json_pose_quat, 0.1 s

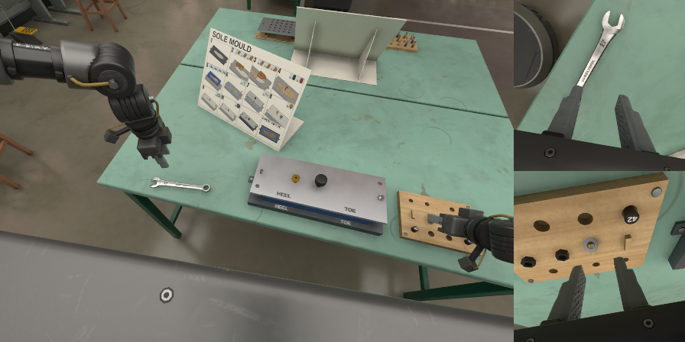R 424 -475 875, 53 0 -85, 0 100 0, 33. L 463 341 948, 0 0 -100, 96 29 0, 38. Base. Head 9 59. Camera 117 10 1513, 52 8 -85, 15 -99 0
{"right": {"position": [0.424, -0.475, 0.875], "rotation": [0.274, 0.002, 0.962, -0.002], "gripper": 0.033}, "left": {"position": [0.463, 0.341, 0.948], "rotation": [0.000, 0.597, 0.802, 0.000], "gripper": 0.038}, "base": [0.000, 0.000, 0.000], "head": [0.155, 1.021]}

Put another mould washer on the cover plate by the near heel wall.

{"right": {"position": [0.422, -0.484, 0.871], "rotation": [0.294, 0.045, 0.955, 0.011]}, "head": [0.154, 1.021]}
